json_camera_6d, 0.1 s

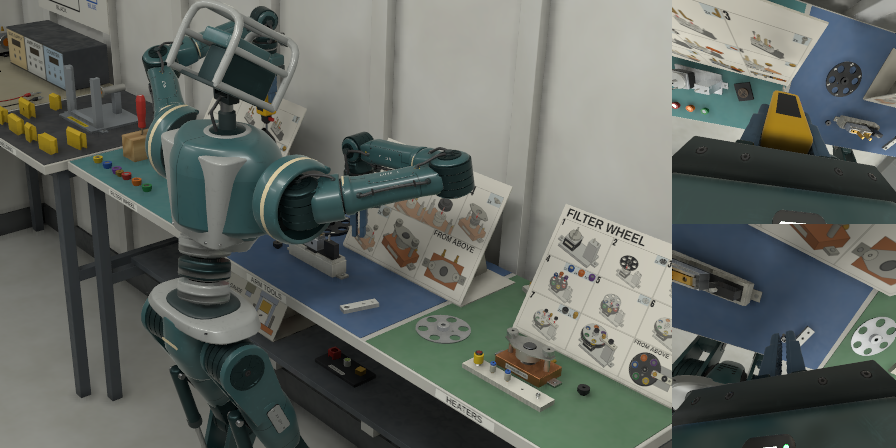R 53 17 2459, 1 91 42, 97 10 -24, 8. L -189 -347 2851, 0 91 42, 65 32 -69, 42. Base. Camera 1193, 1 -91 -42
{"right": {"position": [0.053, 0.017, 2.459], "rotation": [0.261, -0.407, 0.875, 0.965, 0.102, -0.241], "gripper": 0.008}, "left": {"position": [-0.189, -0.347, 2.851], "rotation": [0.760, -0.272, 0.590, 0.650, 0.318, -0.690], "gripper": 0.042}, "base": [0.000, 0.000, 0.000]}

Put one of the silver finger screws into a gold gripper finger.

{"right": {"position": [0.027, 0.001, 2.492], "rotation": [0.003, -0.424, 0.906, 1.000, -0.005, -0.006], "gripper": 0.000}, "left": {"position": [-0.189, -0.348, 2.850], "rotation": [0.760, -0.272, 0.590, 0.650, 0.317, -0.691], "gripper": 0.032}, "base": [0.000, 0.000, 0.000]}
